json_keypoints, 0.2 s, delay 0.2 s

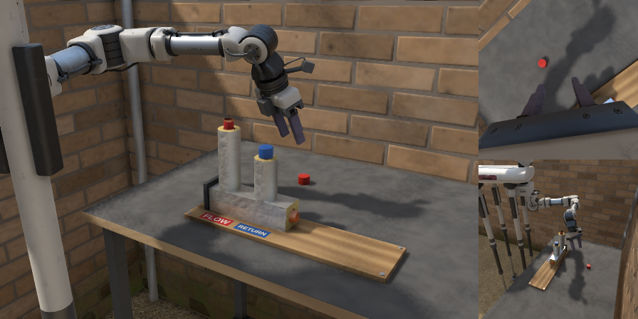R 608 -464 157, 26 -29 -92, -76 -65 0, 52. Base. Camera -423 -567 483, 92 20 -35, 21 -98 -2
{"arm": {"points": [577.0, -428.6, 267.8, 635.1, -440.2, 157.4, 580.5, -487.1, 157.1]}, "base": [0.0, 0.0, 0.000]}

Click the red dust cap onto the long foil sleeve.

{"arm": {"points": [650.5, -447.2, 213.0, 708.7, -457.6, 102.5, 655.8, -506.4, 102.7]}, "base": [-0.1, -0.2, 0.000]}
